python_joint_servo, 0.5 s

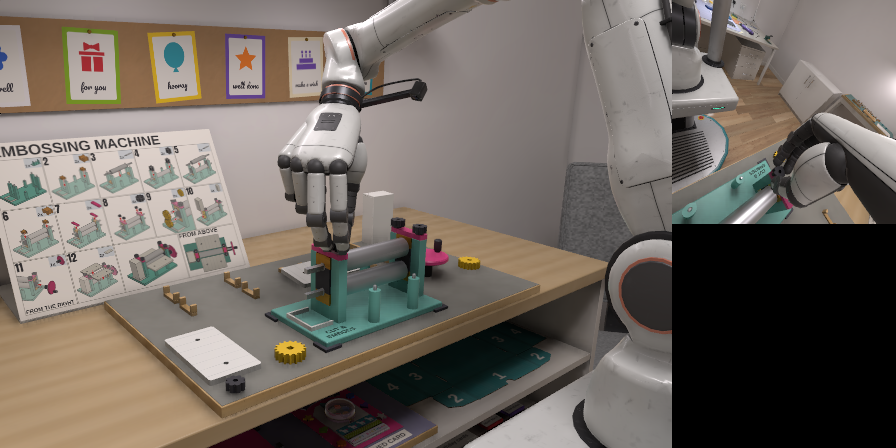R joints 0 16 96 -7 111 -163, 493 96 160, -3 -2 -100, -53 85 0, 14, tips 21 47 177, 34 84 178, 9 82 178, -14 61 79, -31 59 72. Torso joints 476. Base. Camera -160 634 415, 75 -61 -27, -63 -78 2
arm.servo_j([0.004, 0.272, 1.678, -0.115, 1.945, -2.847])
arm.gripper.move(0.014)
arm.move_thumb(0.021, 0.047, 0.177)
arm.move_index(0.034, 0.084, 0.178)
arm.move_middle(0.009, 0.082, 0.178)
arm.move_ring(-0.014, 0.061, 0.079)
arm.move_little(-0.031, 0.059, 0.072)
torso.move(0.476)
base.move(0.000, 0.000, 0.000)

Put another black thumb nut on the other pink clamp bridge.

arm.servo_j([0.055, 0.209, 1.765, 0.023, 1.817, -2.715])
arm.gripper.move(0.000)
arm.move_thumb(0.021, 0.058, 0.174)
arm.move_index(0.033, 0.079, 0.177)
arm.move_middle(0.008, 0.077, 0.176)
arm.move_ring(-0.015, 0.060, 0.080)
arm.move_little(-0.030, 0.059, 0.073)
